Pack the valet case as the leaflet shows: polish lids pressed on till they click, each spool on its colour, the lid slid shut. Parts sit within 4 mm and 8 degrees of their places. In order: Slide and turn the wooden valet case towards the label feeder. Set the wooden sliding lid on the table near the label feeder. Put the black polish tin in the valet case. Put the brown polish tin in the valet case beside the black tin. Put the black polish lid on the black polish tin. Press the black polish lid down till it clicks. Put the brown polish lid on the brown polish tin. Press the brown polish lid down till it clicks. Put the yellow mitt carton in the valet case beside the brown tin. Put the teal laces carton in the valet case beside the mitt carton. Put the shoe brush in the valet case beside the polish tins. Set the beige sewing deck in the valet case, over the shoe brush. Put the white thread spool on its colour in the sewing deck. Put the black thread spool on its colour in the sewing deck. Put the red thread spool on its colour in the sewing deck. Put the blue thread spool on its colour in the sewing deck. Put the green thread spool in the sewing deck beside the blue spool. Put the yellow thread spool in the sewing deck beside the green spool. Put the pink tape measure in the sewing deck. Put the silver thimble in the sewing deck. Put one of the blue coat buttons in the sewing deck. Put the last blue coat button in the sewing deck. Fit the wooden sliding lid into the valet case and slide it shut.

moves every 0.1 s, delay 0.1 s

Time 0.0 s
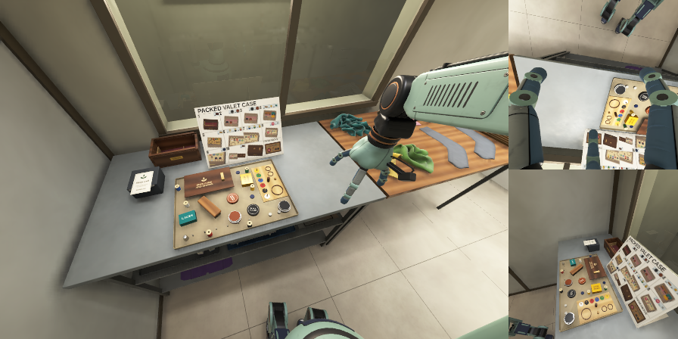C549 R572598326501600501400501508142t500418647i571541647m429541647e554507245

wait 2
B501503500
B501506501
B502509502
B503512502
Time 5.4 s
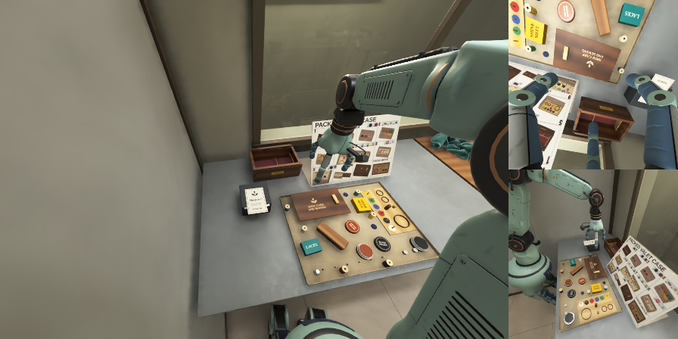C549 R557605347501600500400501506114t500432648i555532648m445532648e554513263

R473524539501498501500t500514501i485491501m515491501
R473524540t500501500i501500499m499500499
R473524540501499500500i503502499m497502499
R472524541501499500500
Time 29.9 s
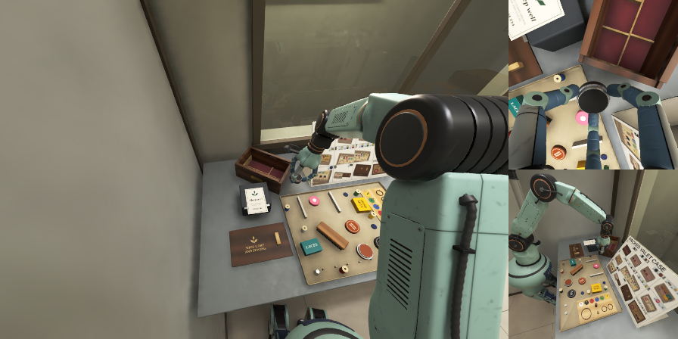C549 R540635361475597495565521573047t500468646i528516646m473516646e554531289

R455497525495517503500
R454496525495517503500
R454496526495516503500
R454496526494516502500
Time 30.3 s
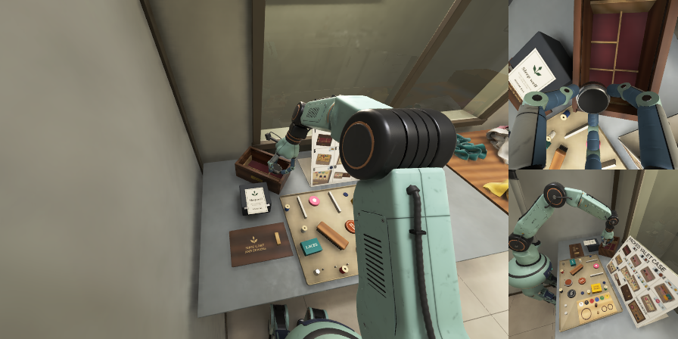C549 R520633372470595494580529553047t500468646i528516646m473516646e547540296

R455497525494516502500
R459498523495515503500
R465500520496513502500
R473503515497510502500
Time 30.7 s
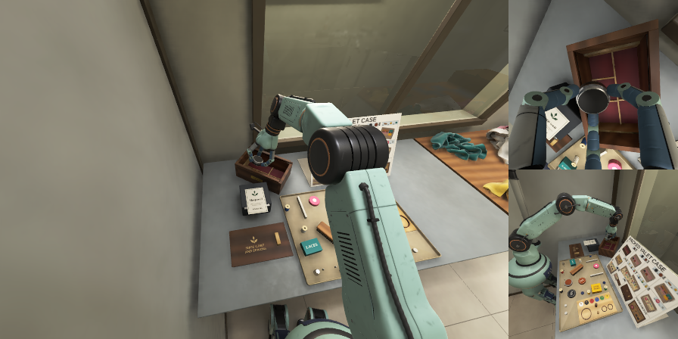C549 R500632382466594493589535529047t500468646i528516646m473516646e539553304

R485509508498505501500
R495509503
hold
R500500500501500501500
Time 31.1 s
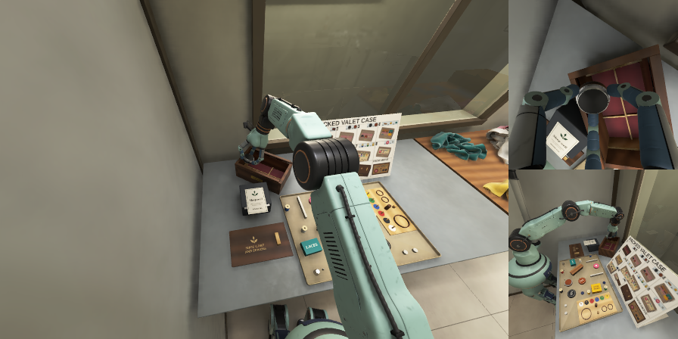C549 R492635387464593492591537519047t500468646i528516646m473516646e535562308

hold
hold
hold
R501511502
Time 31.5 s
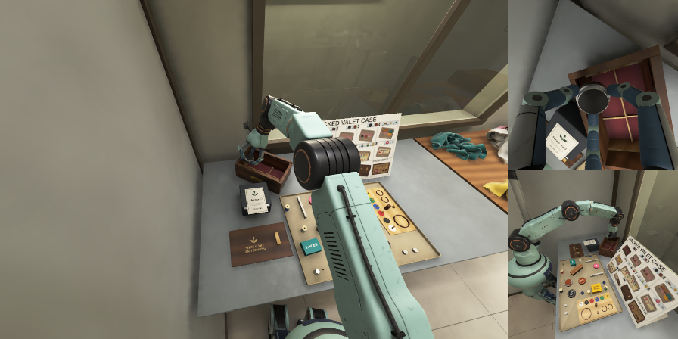C549 R492635387463593493591537520047t500468646i528516646m473516646e535561308

R501522502
R501531502
R501532501
R500529499
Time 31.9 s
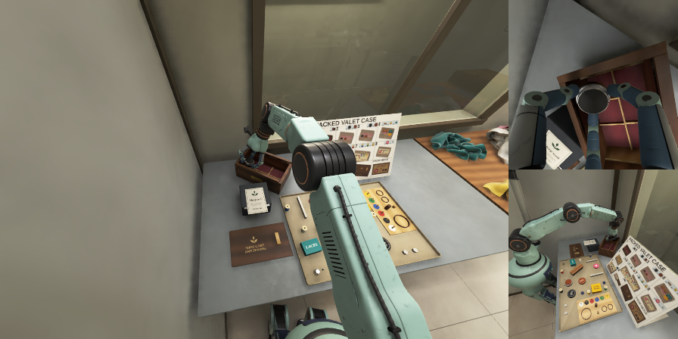C549 R493643387463593493591537520047t500468646i528516646m473516646e535565309

R500521499
R500514499
R500509499
R500505499
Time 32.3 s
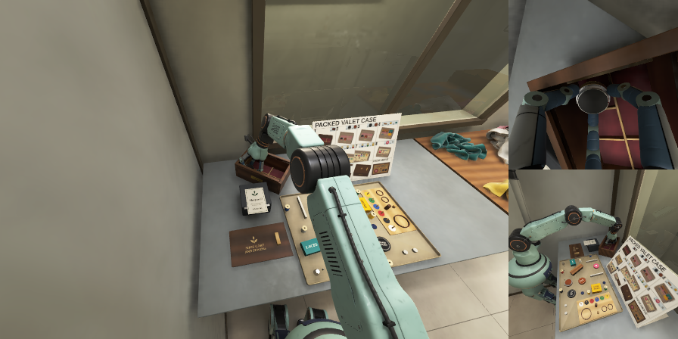C549 R493653387463593493591537520047t500468646i528516646m473516646e535569311

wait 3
Rt500504499i496497499m505497499
Rt500501500i499500500m501500500
Rt500498500i502501500m498501500
Rt500497500i503502500m497501500
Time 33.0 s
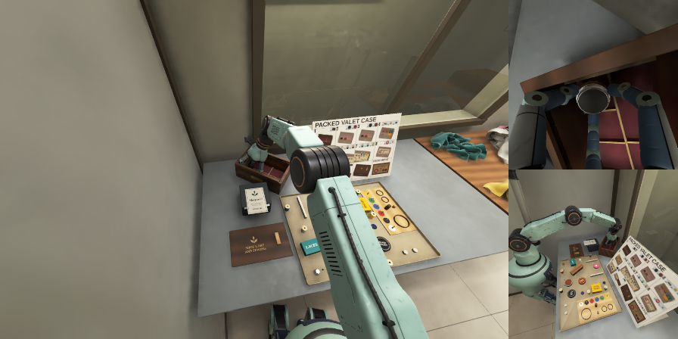C549 R493654387463593493591537520049t500467646i529516646m472516647e535569311

Ri502501500m498501500
hold
Rm499501500
hold
R500493500
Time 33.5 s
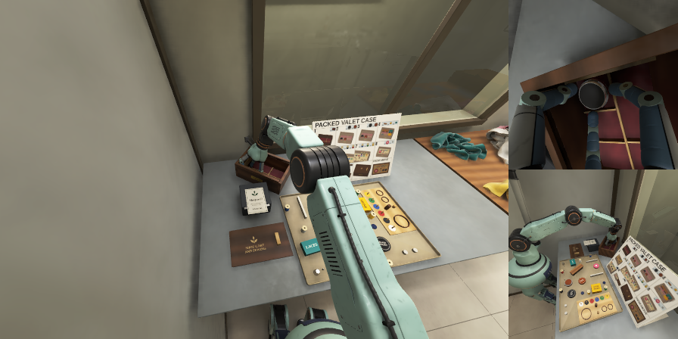C549 R493654387463593493591537520054t500465646i531517646m471517646e535569311

R502479501m499501500
R503464501m498501500
R502451500t500499500i501501500
R506453494500501499500
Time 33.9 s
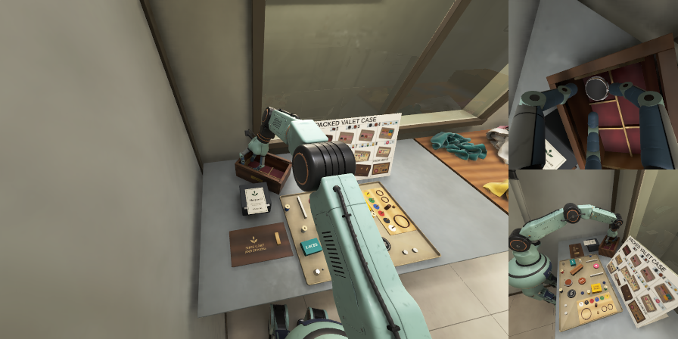C549 R493643387463593493591537520055t500465646i531517646m469518646e535565309

R515465485499503497500
R527478476498506496500
R535491468497507496500
R540497463497508496500
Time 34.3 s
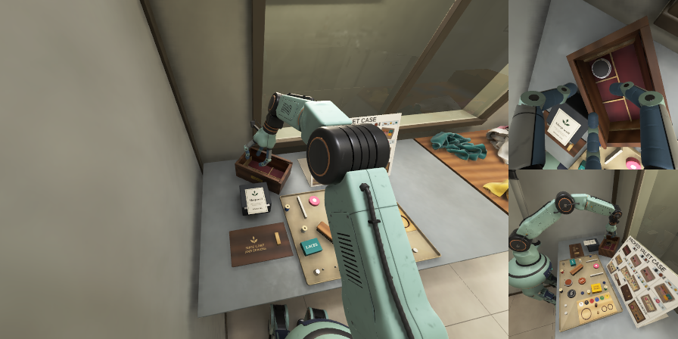C549 R502629380467594495593534513057t500464646i531518646m468518646e539550302

R541499462498508495500
R540500463498508494500
R540500463498508495500
R541499463497508495500
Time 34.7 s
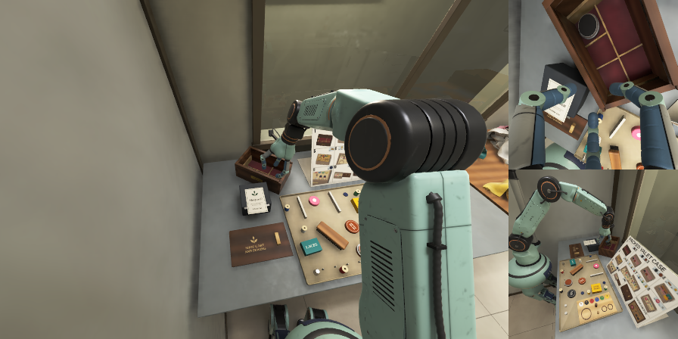C549 R520629363472596496596528500057t500464646i531518646m468518646e546532290

R540499464497508495500
R540500463498508494500
R540500463498508494500
R541500463498508495500
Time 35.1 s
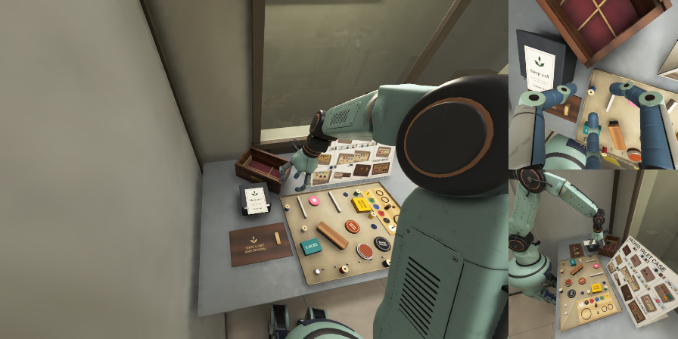C549 R538629347479598497597521488057t500464646i531518646m468518646e552522277

R541500463499508495500
R541500463499508495500
R540499464498509495500
R540499464498509495500
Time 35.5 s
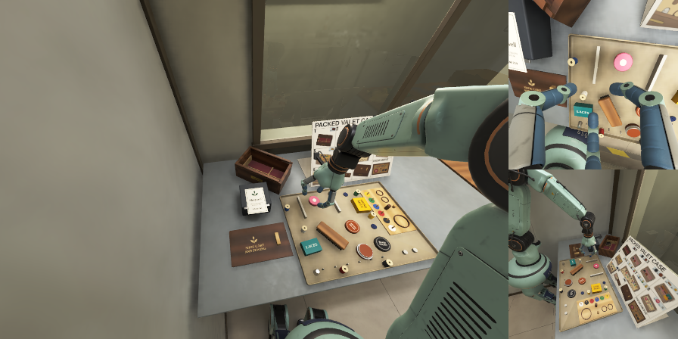C549 R556629330485599498596514475057t500464646i531518646m468518646e556514265

R540500464499508495500
R541500464499508494500
R541500464499508494500
R541501464500508495500
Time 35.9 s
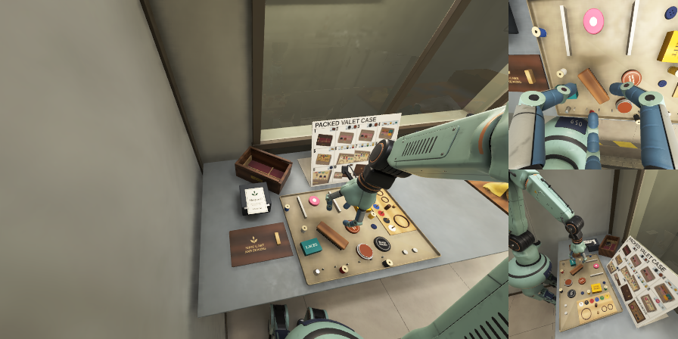C549 R574629314491600499592508462057t500464646i531518646m468518646e558510254

R541504464500509495500
R539512466499509495500
R534524470499507495500
R526533478500505496500
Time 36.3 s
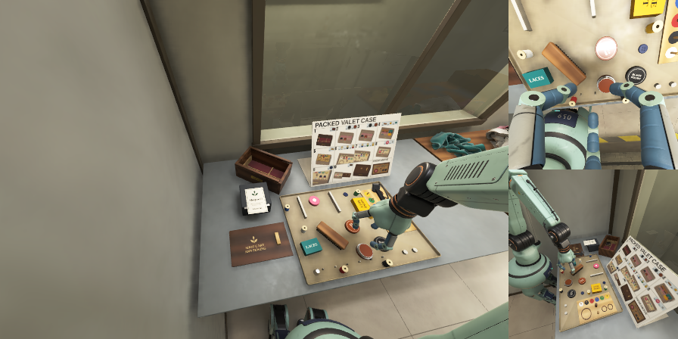C549 R592633299497600500587502451057t500464646i531518646m468518646e559508248

R517537487500503498500
R508533494
R503524498
R501514500500500498500
